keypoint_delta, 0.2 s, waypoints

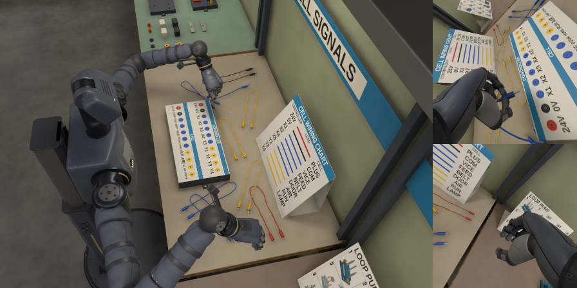R 99 1093 484, 0 100 0, 98 0 19, 24, tips 15 28 125, 21 66 125, 4 66 125, -12 67 122, -28 69 109. L -10 1224 1223, 12 99 8, -43 -2 90, 1, tips 18 -35 106, 19 -56 108, 6 -46 63, -10 -43 56, -22 -41 51. Base. Camera 1385, 1 79 61, 100 -1 0

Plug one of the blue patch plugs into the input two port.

R500500500505500502496500500t500500500i500500500m500500500r500500500l500500500 L474506487550491482536489478t501493497i502508496m500501500r500500500l500500500
